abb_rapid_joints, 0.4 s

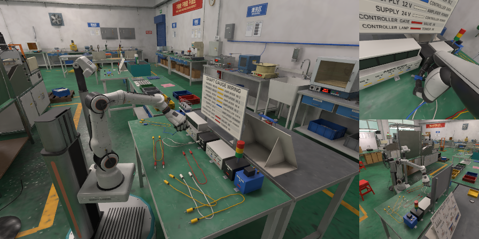R joints -42 -4 112 -57 60 83, 533 298 908, 15 25 -95, 86 -51 0, 0, tips 25 51 154, 26 80 156, 9 64 89, -15 61 80, -31 59 72. Torso joints 295. Base. Camera 469 -904 1554, 4 91 -42, 100 -4 0
MoveAbsJ [-42.4,-3.8,111.8,-56.6,60.4,82.5], vmax, fine, tool0;
g_MoveTo 0.0;
Set_thumb [24.5,51.1,153.9];
Set_index [25.8,80.3,156.3];
Set_middle [9.4,64.1,89.0];
Set_ring [-14.7,60.9,79.6];
Set_little [-31.1,59.3,72.4];
Set_torso [295.2];
Set_base [0.0,0.0,0.0];

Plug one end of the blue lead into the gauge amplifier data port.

MoveAbsJ [-46.7,5.5,103.1,-67.3,82.7,97.6], vmax, fine, tool0;
Set_thumb [25.5,63.1,148.8];
Set_index [27.9,68.4,150.2];
Set_middle [9.4,64.5,89.0];
Set_ring [-14.3,61.0,79.5];
Set_little [-30.3,58.8,72.3];
